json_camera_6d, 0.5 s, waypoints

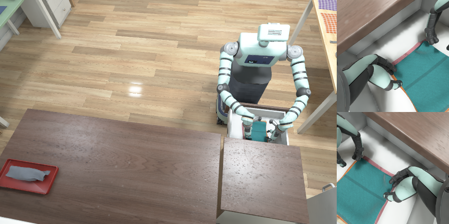R 594 142 1703, 37 5 93, -12 99 0, 26, tips 13 20 105, 18 59 105, 3 58 105. L 726 166 1698, -13 -2 99, 13 -99 0, 26, tips 13 -20 104, 18 -59 105, 3 -59 105. Base. Camera 2284, -4 -52 -85
{"right": {"position": [0.594, 0.142, 1.703], "rotation": [0.921, 0.109, -0.374, -0.119, 0.993, -0.004], "gripper": 0.026, "thumb": [0.013, 0.020, 0.105], "index": [0.018, 0.059, 0.105], "middle": [0.003, 0.058, 0.105]}, "left": {"position": [0.726, 0.166, 1.698], "rotation": [-0.984, -0.125, -0.130, 0.126, -0.992, -0.003], "gripper": 0.026, "thumb": [0.013, -0.020, 0.104], "index": [0.018, -0.059, 0.105], "middle": [0.003, -0.059, 0.105]}, "base": [0.000, 0.000, 0.000]}

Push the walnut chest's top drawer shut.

{"right": {"position": [0.593, 0.149, 1.695], "rotation": [0.919, 0.090, -0.383, -0.131, 0.988, -0.084], "gripper": 0.026, "thumb": [0.013, 0.020, 0.105], "index": [0.017, 0.060, 0.105], "middle": [0.003, 0.059, 0.105]}, "left": {"position": [0.724, 0.172, 1.691], "rotation": [-0.981, -0.146, -0.127, 0.136, -0.987, 0.084], "gripper": 0.026, "thumb": [0.013, -0.020, 0.104], "index": [0.018, -0.059, 0.105], "middle": [0.003, -0.059, 0.105]}, "base": [0.000, 0.000, 0.000]}
